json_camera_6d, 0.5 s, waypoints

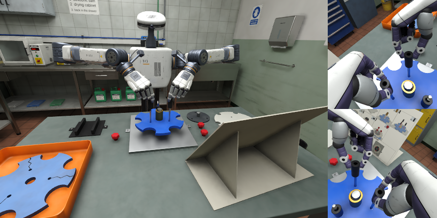R -64 -45 661, 27 75 61, 64 33 -70, 7, tips 16 31 124, 15 61 125, 7 45 63, -11 43 56, -22 42 51. L 32 -50 678, -37 78 51, 34 -39 85, 7, tips 16 -30 124, 16 -61 126, 7 -45 63, -10 -43 56, -22 -42 51. Base. Camera 420, 3 -90 -44
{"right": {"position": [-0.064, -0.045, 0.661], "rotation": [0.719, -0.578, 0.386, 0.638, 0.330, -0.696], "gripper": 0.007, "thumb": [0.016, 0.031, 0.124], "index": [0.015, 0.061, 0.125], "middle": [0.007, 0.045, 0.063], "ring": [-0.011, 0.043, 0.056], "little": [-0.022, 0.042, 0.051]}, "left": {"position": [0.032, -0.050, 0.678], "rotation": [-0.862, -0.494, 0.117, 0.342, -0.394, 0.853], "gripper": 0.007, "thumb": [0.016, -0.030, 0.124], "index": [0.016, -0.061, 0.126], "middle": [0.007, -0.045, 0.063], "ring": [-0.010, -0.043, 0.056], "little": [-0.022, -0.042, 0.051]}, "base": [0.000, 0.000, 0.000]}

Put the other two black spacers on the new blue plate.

{"right": {"position": [-0.065, 0.009, 0.688], "rotation": [0.725, -0.576, 0.377, 0.635, 0.346, -0.691], "gripper": 0.000, "thumb": [0.017, 0.042, 0.121], "index": [0.017, 0.050, 0.122], "middle": [0.007, 0.045, 0.063], "ring": [-0.011, 0.043, 0.055], "little": [-0.021, 0.041, 0.052]}, "left": {"position": [0.030, 0.004, 0.704], "rotation": [-0.862, -0.495, 0.108, 0.337, -0.401, 0.852], "gripper": 0.000, "thumb": [0.017, -0.041, 0.121], "index": [0.018, -0.050, 0.122], "middle": [0.007, -0.045, 0.063], "ring": [-0.010, -0.043, 0.055], "little": [-0.022, -0.042, 0.051]}, "base": [0.000, 0.000, 0.000]}
